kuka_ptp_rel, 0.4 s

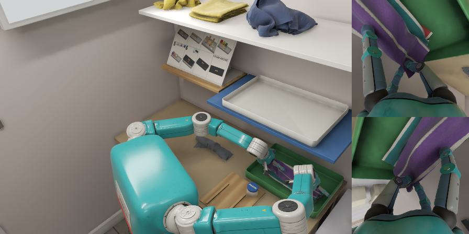R joints 101 61 -100 85 -92 41 -140, 667 -254 107, 57 18 -80, 79 14 59, 0, tips 0 -1 123, 75 0 122, 0 13 124, -75 0 122. L joints 101 7 -75 57 -124 86 -97, 609 -48 107, 58 17 -80, -79 -14 -60, 0, tips 0 -7 119, 85 0 117, 0 -20 122, -75 0 122. Torso joints 304. Base. Camera -167 -798 1153, 30 75 -59, 90 -43 -8

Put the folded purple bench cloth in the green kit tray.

R: PTP_REL {A1 -0.76, A2 -3.78, A3 1.03, A4 -6.52, A5 6.09, A6 4.51, A7 -6.46}
R: GRIP(0.0)
L: PTP_REL {A1 -0.63, A2 -1.09, A3 1.49, A4 -4.97, A5 2.85, A6 -1.39, A7 -4.13}
